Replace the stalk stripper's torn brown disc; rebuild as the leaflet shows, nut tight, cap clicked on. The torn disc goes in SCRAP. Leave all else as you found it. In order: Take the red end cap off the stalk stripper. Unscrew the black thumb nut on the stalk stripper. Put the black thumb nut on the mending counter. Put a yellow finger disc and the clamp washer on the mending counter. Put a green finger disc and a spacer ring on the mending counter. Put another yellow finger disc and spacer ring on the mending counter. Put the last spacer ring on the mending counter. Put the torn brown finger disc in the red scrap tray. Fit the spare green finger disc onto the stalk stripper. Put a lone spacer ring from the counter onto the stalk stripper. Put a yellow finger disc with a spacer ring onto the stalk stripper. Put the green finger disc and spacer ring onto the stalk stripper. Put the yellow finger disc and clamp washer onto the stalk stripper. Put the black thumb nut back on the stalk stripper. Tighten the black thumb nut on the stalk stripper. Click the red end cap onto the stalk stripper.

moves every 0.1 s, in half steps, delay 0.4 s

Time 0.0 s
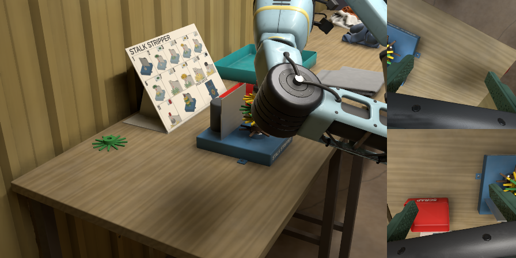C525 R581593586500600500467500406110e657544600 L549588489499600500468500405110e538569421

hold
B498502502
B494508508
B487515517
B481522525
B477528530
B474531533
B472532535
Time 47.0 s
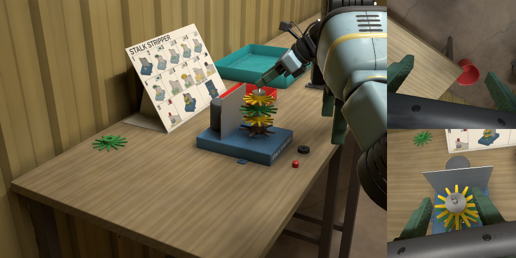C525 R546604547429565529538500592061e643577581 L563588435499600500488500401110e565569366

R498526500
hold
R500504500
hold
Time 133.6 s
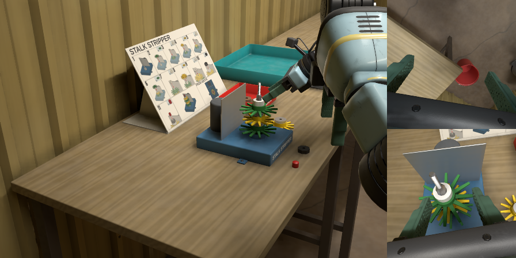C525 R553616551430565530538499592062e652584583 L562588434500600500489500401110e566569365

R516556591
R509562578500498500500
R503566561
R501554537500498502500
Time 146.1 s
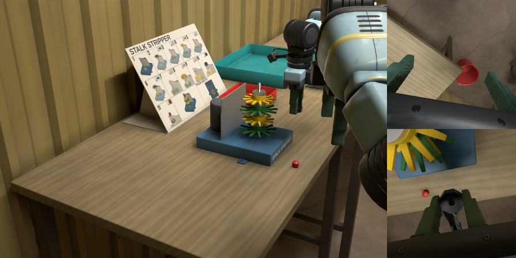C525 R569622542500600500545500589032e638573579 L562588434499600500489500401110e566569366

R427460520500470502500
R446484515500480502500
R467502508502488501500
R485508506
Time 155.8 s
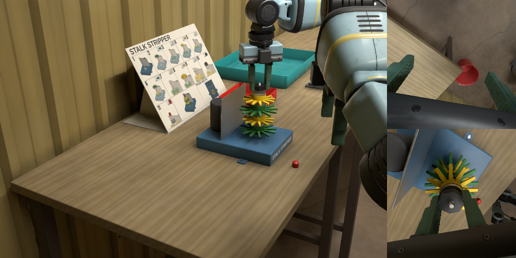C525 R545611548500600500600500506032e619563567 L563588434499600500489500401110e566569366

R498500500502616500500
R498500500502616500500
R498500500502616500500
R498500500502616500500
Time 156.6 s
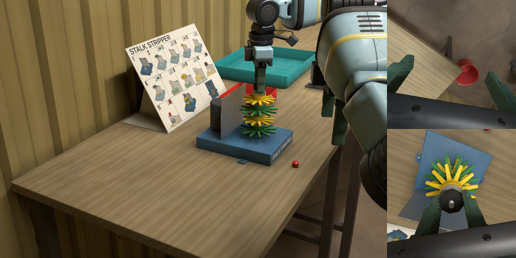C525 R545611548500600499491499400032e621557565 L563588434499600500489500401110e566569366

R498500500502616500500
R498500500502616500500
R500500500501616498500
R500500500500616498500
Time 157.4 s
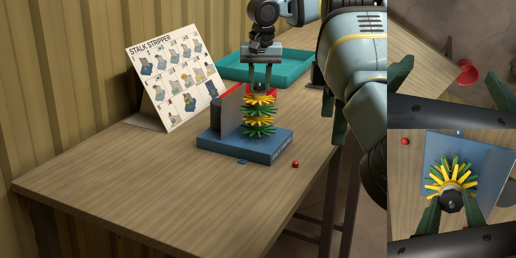C525 R545611548500600500403500523032e621550560 L563588434499600500489500401110e566569366

R500500502500560500500
R500500502500532500500
hold
hold
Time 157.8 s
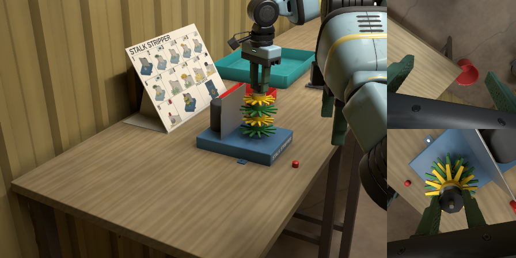C525 R545611548500600500451500587032e621545556 L562588434499600500489500401110e566569366

R500500502500500500514
R500500502500500500513
hold
hold
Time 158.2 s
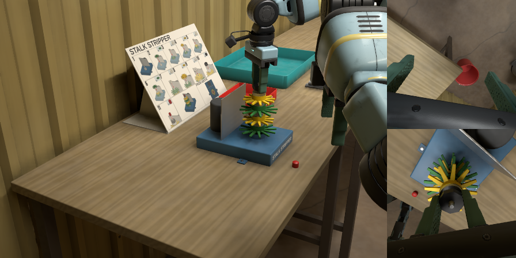C525 R545611548500600500470500595032e621544556 L562588434499600500489500401110e566569366

R500500498500496500500
R500500498500460500500
R500500500500414498500
R500500500500386498500
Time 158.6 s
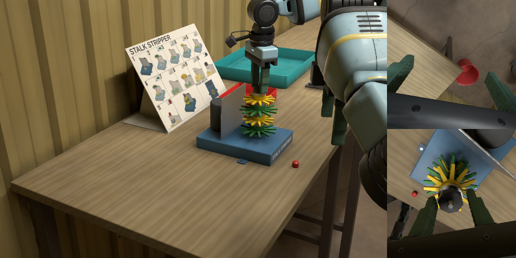C525 R545611548500600500470500595045e621544556 L563588434499600500489500401110e566569366

R500500500500380500500
R500500500500380500500
R500500500500380500500
R500502500500380500500
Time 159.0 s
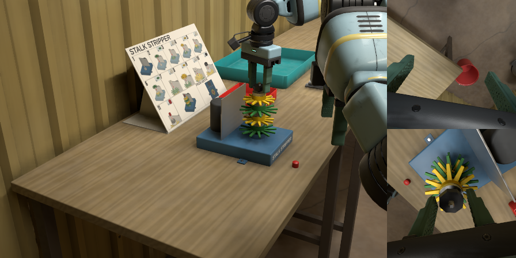C525 R545611548500600500433500575045e621546558 L563588434499600500489500401110e566569366

R500502500500380498500
R500500500500380498500
R500500498500380500500
R500500500500380500500
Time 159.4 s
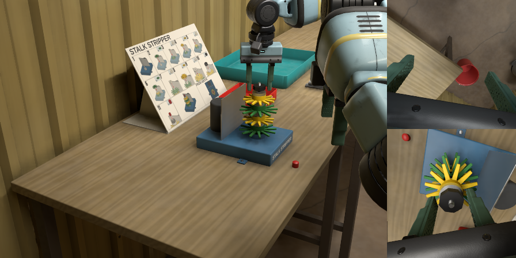C525 R545611548500600500400500495045e621551561 L563588434499600500489500401110e566569366

R500500500500380498500
R500500500500380498500
R500500500500380500500
R500500500500380500500
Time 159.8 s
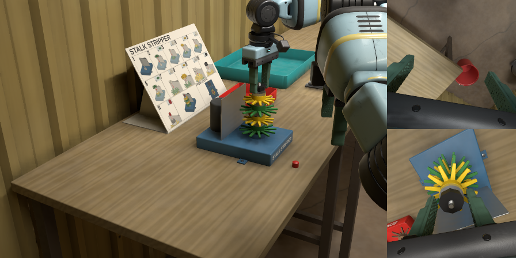C525 R545611548500600500441500419045e621555564 L562588434499600500489500401110e566569366

R500500500500380500500
R500500500500380498500e496520507
R500502500500380498500
R500502500500380500500
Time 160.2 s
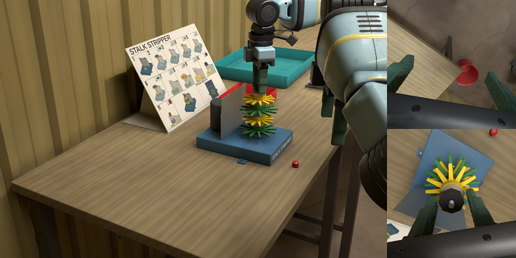C525 R545611548500600500525500403045e620558566 L562588434499600500489500401110e566569366

R500500498500380500500
R500500500500380500500
R500500500500380500500
R500500500500380498500
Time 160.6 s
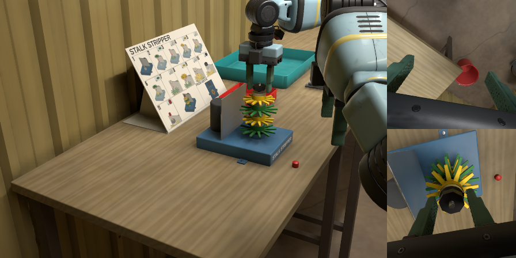C525 R545611548500600500591500459045e620562567 L562588434499600500489500401110e566569366

R500500500500382498500e495514503
R498500500500406500500
R500500500500438500460
R500500500500468500460
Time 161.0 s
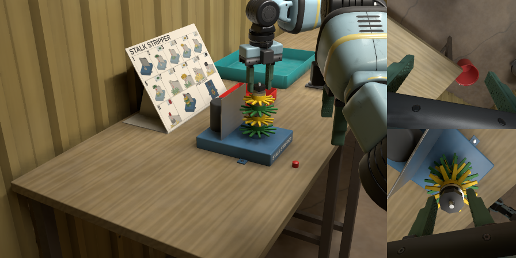C525 R545611548500600500589500545045e619564568 L562588434499600500489500401110e566569366

R500500500500488500463
hold
R500500500500504500500
R500500500500540500500
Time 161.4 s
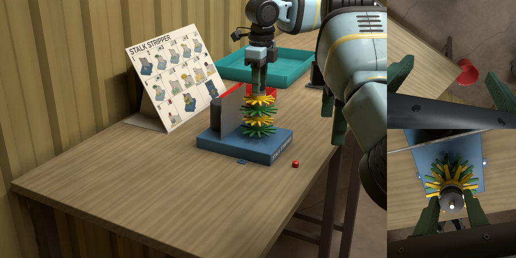C525 R545611548500600500548499588034e619566568 L563588434499600500489500401110e566569366

R500500500500586500500
R500500500500612502500
R500500500500618502500e502494500
R500500498500620502500
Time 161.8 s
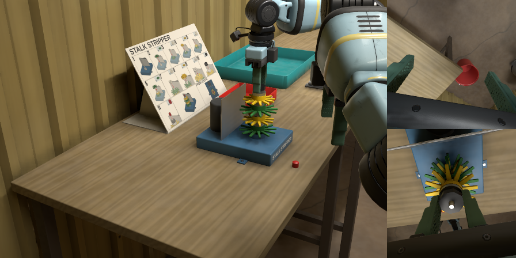C525 R545611548500600500549500587033e619566568 L563588434499600500489500401110e566569366

R500500500500620502500
R500500500500618502500
R500500500502618501500
R500500500502620501500
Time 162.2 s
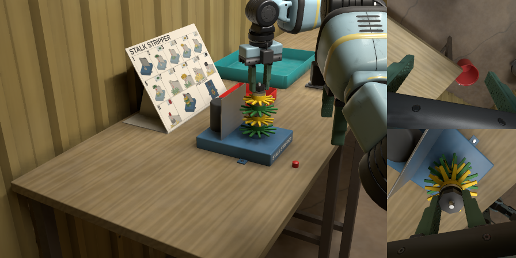C525 R545611548500600500597500524033e619564568 L562588434499600500489500401110e566569366

R498500500502620501500e501492496
R498500500502620500500
R498500500502620500500
R498500500502620500500
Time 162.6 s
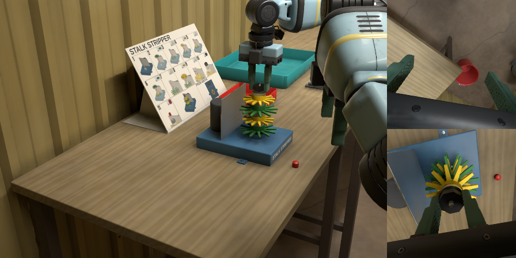C525 R545611548500600499580499440033e620561567 L562588434499600500489500401110e566569366

R500500500502618500500
R498500500502620500500
R498500500502620500500
R498500500502620500500
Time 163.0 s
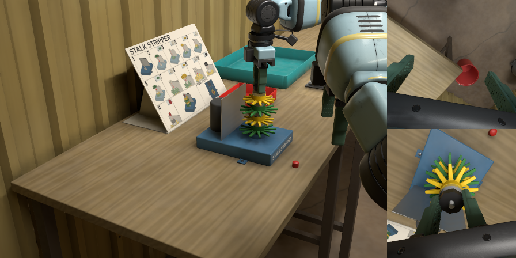C525 R545611548500600499504499400033e620559566 L563588434499600500489500401110e566569366

R498500500501620498500e498486490
R500500500501620498500
R500500500501618498500
R500500500501618498500
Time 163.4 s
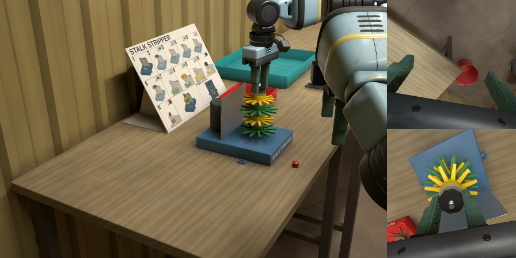C525 R545611548499600499425499433033e621555564 L563588434499600500489500401110e566569366

R500500500501620498500
R500500500500620498500
R500500500500616500500
R500500500500592500500
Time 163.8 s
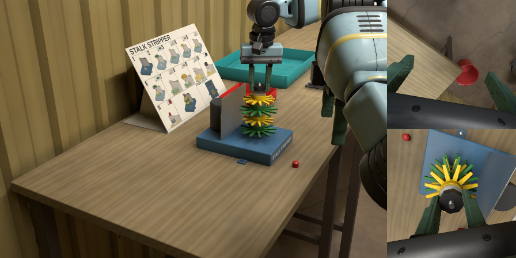C525 R545611548499600500401499515033e621552562 L563588434499600500489500401110e566569366

R500500500500562500500
R500500500500532500500
R500500500500512500500
hold
